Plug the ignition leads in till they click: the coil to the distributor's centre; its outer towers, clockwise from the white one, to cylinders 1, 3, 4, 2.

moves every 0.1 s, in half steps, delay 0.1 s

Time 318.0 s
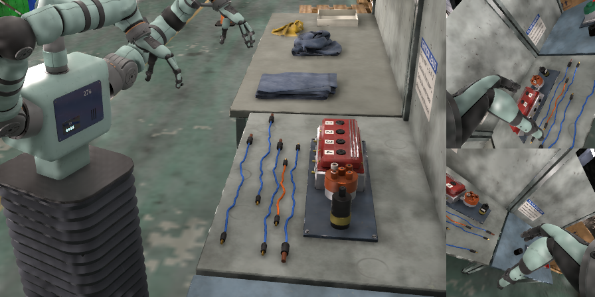C526 R456607571500600500586499448081t513490603i518589604m503590605e384567528 L504608657500600500414500552081t513510603i518411604m503410605e450603723

R498470499e499462506 L498468499500500500500e489452504
R498480499e501474503 L498478499e492464503
R499490497502500501500e502488501
hold
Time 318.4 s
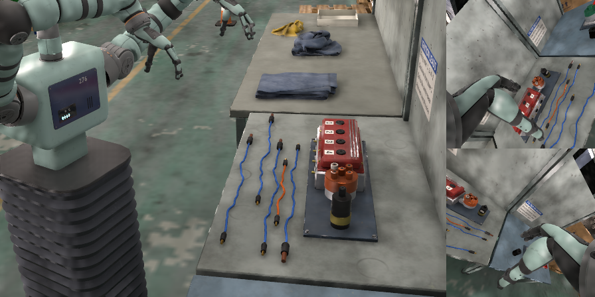C526 R457602571500600500586500449081t513490603i518589604m503590605e383559529 L504603657500600500414500552081t513510603i518411604m503410605e448593723

L499496497
hold
hold
hold
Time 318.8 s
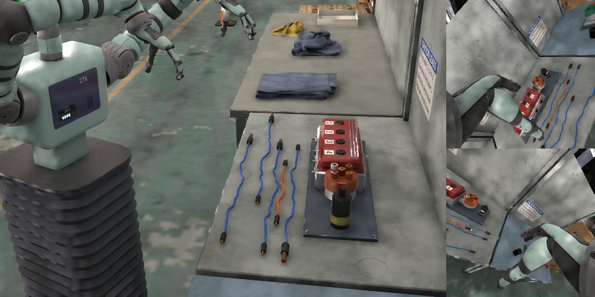C526 R457602570500600500586501448081t513490603i518589604m503590605e383559529 L505603657500600500414500552081t513510603i518411604m503410605e448592723

Lm500503500
R496496500 Li498500500m500520498
Li496500500m500543484
Li495500500m501547463
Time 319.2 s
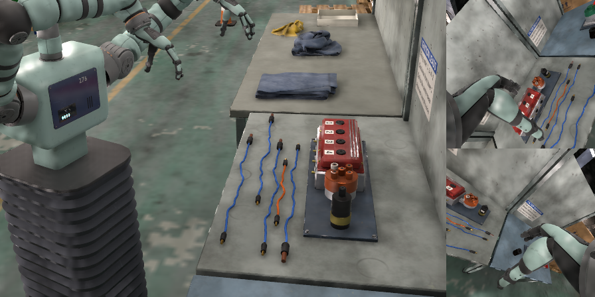C526 R457602571500600500586500448081t513490603i518589604m503590605e383559529 L504603657500600500414500552081t513510603i517411604m503422605e448592723

Lm502531462
Lm502513475
Lm501503492
Lm500501495
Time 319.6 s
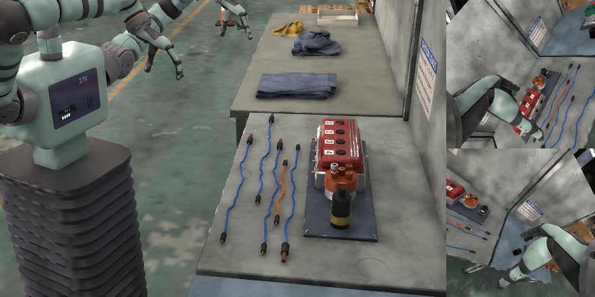C526 R457602570500600500586500448081t513490603i518589604m503590605e383559529 L505603657500600500414500552060t513510603i513413604m505463566e448592723

hold
Rm500497500
Ri498500500m500480498
Ri496500500m501457483
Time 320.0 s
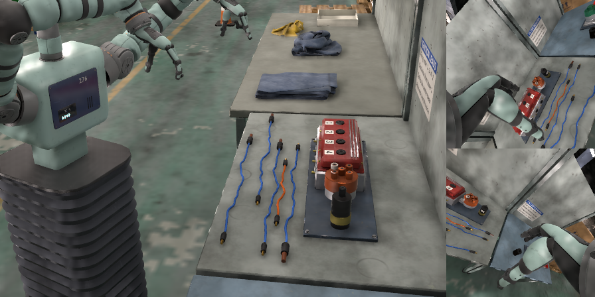C526 R457602570500600500586500448081t513490603i518589604m503588605e383559529 L504603657500600500414500552060t513511603i513413604m505463562e448592723

Ri495500500m502452463
Rm501469463
Rm501488476
hold
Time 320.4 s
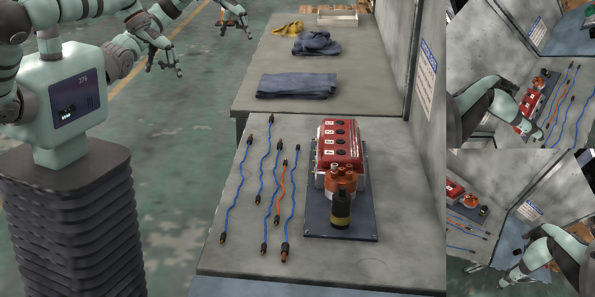C526 R457602570500600500586500448061t513490603i513588604m505538570e383559529 L504603657500600500414500552060t513511603i513413604m505463562e448592723

Rm500499495
hold
R499498497501500498500
R504500493506502496500
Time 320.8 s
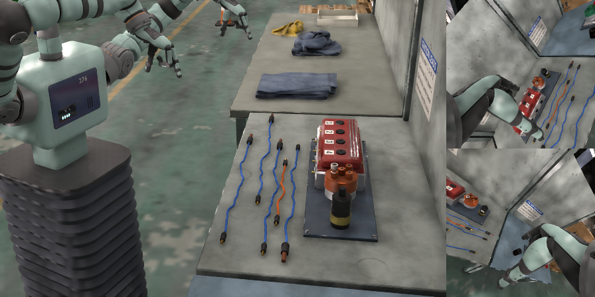C526 R457602570500600500586500448060t513490603i513587604m505537563e383559529 L504603657500600500414500552060t513511603i513413604m505463562e448592723

R511508496515502496500
R517520511524500496500e514524480
R516536535535496497500e521530479
R515548559545492500500e530540479
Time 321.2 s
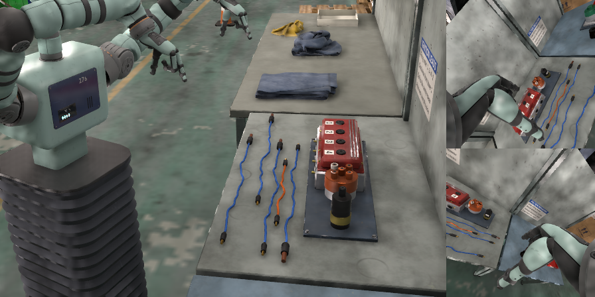C526 R460606572502599514586506449060t513490603i513587604m505537563e385562526 L504603657500600500414500552060t513511603i513413604m505463562e448592723

R512552580556490504500e539550479
R505550597568492507500e544564475
R499538609581496512500e545574473
R493522613596500519500e544588470
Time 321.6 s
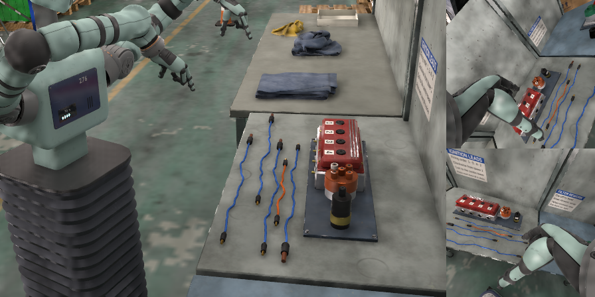C526 R463617593496583556587530462060t513490603i513587604m505537563e393572521 L505603657500600500414500552060t513511603i513413604m505463562e448592723

R488498608606506524500e542602470
R488472595617514534500e537612471
R494446571626518543500e530626475
R507426535635522552500e521634477
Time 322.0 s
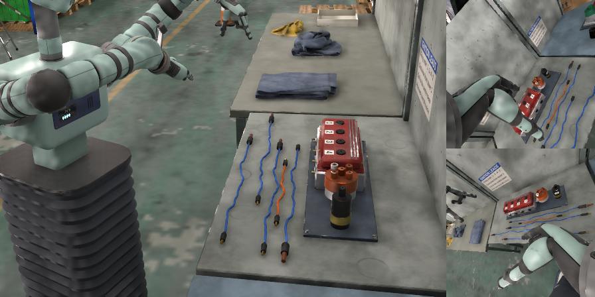C526 R461613616491514599574567497060t513490603i513587604m505537563e401592516 L505603657500600500414500552060t513511603i513413604m505463562e448593723

R523416489642526560500
R538424441646528566500
R552444392648528570500
R558478348651530569500e474658507
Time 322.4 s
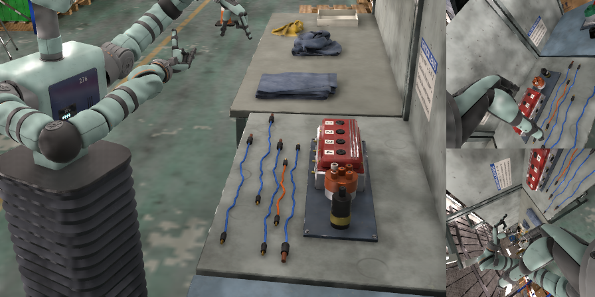C526 R470593609526424560546564561060t513489603i513587604m505537563e404621512 L505603657500600500414500552060t513511603i513413604m505463562e448593723

R558526317652532567500e461650516
R547576300652536563500e451646527
R523622297646542557500e442638536
R495658309638546551500e435626541 L496498500
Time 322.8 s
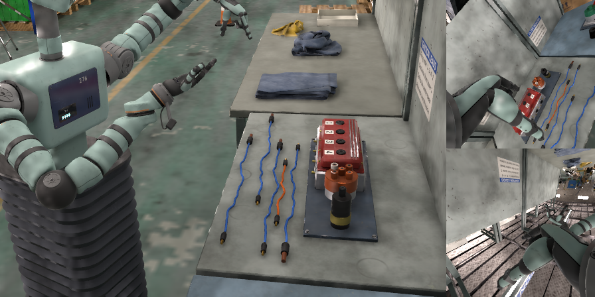C526 R484608560569449449553488584060t513489603i513587604m505537563e392659516 L504603657500600500414500552060t513511603i513413604m505463562e448593724

R466684331629550547500e429612547
R439694358616556540500e428598554
R415692384605560537500e429584556
R396678403590562534500e431570557
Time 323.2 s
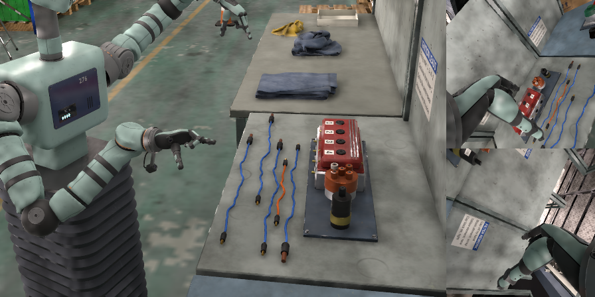C526 R475647530549524416583458537060t513489603i513587604m505537563e380676522 L504603657500600500414500552060t513511603i513413604m505463562e448593724

R386658420575562533500e436558555
R383634439562556533500e445546553
R387612457550550530500e451536549
R398590471540544527500e459528542
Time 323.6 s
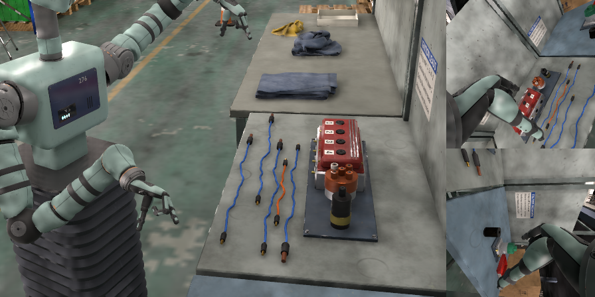C526 R449682514503572431595476479060t513489603i513587604m505537563e364689533 L504603657500600500414500552060t513511603i513413604m505463562e448593724

R411570482531536522500e466520537
R427552490522528518500e474516530
R447534494516520513500e483510521
R468518497510512507500e491506513
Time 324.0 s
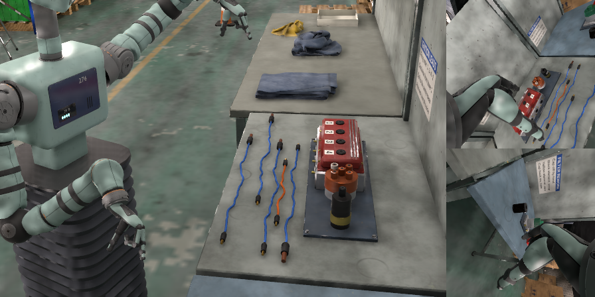C526 R431697511477584450588497453060t513489603i513587604m505537563e356693540 L504603657500600500414500552060t513511603i513413604m505463562e448592724

R485506499
hold
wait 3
R496496498
R496494498
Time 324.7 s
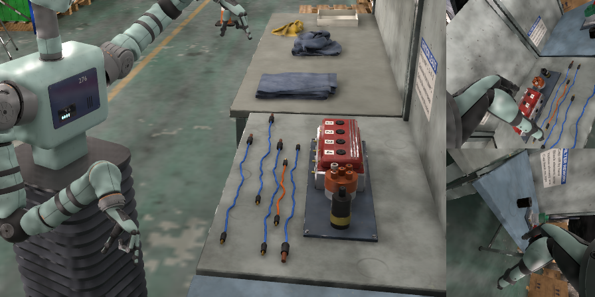C526 R428698511473584453587500450060t513489603i513587604m505537563e354694542 L504603657500600500414500552060t513511603i513413604m505463562e448592723

hold
hold
hold
hold
L496502507
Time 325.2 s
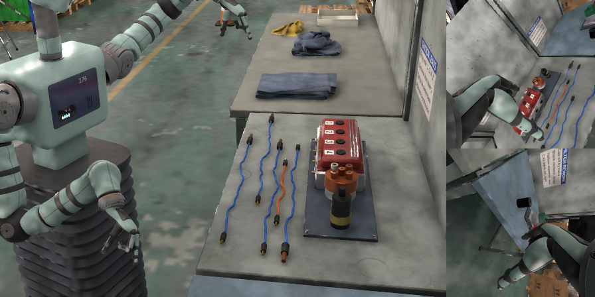C526 R428698511473584453587500450060t513489603i513587604m505537563e354694542 L504603657500600500414500552060t513511603i513413604m505463562e448592723

L498510521502502501500
R496498500 L500522536504504502500
L502536546506506501500
L503550553506508501500e504572524
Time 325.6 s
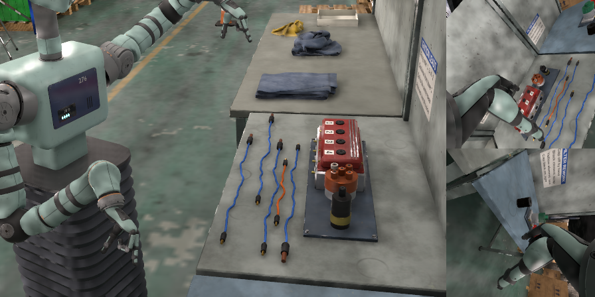C526 R428698511473584453587500450060t513489603i513587604m505537563e354694542 L505607663499600502415499553060t513511603i513413604m505463562e448597726

L501564556507510504500e507594521
L500578549507516504500e509606513
L499592538508520502500e511620501
L500606522511522501500e511632487
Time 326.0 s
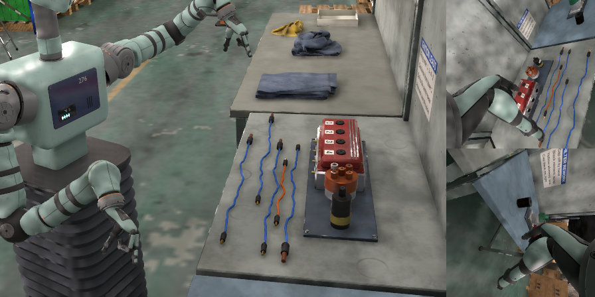C526 R428698511473584453587500450060t513489603i513587604m505537563e354694542 L506627675498600507423494563060t513511603i513413604m505463562e449624730

L506624505513520500500e512640468
L516644486514512498500e507644450
L521658470518500496500e496642436
R498498499 L520660461521488493500e484630429
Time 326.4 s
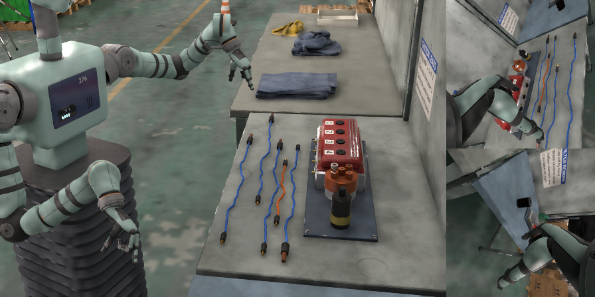C526 R428698511473584453587500450060t513489603i513587604m505537563e354695542 L510659674500598518428488569060t513511603i513413604m505463562e450656720

L512642454523482489500e475610429
L500622451522482487500e468594430
L491600446520484483500e462582432
L484580443517488479500e459572435
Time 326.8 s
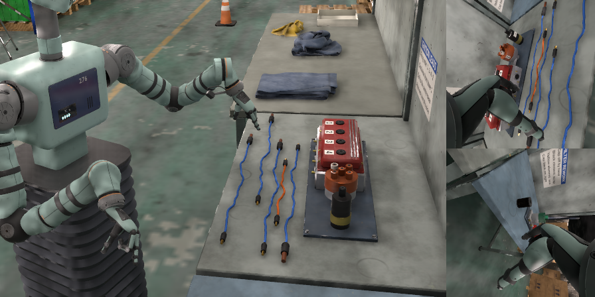C526 R428698511473584453587500450060t513489603i513587604m505537563e354694542 L511684665504594532420484558060t513511603i513413604m505463562e446673708

L479560440515490479500e458560436
L476542441513494478500e460550437
L475526443511496479500e462542443
L474514449507496481500e467532450
